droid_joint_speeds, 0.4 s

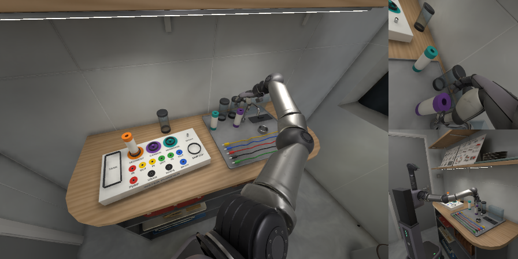R joints 137 92 62 48 -78 -76 -46, 371 -650 993, 0 0 -100, 100 1 0, 51, tips 13 7 105, 20 71 105, 6 71 105, -8 34 55. Torso joints 735. Base. Head -43 45. Camera 110 -58 1411, 52 -48 -70, -68 -74 0

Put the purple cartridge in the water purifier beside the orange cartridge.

[-0.07, 0.04, -0.10, 0.03, 0.11, 0.13, -0.05, 0.52, 0.000, 0.011, 0.000, 0.000, -0.015, 0.000, 0.000, -0.015, 0.000, 0.000, 0.000, 0.000, 0.000, 0.000, 0.000, 0.000, 0.00, 0.00]
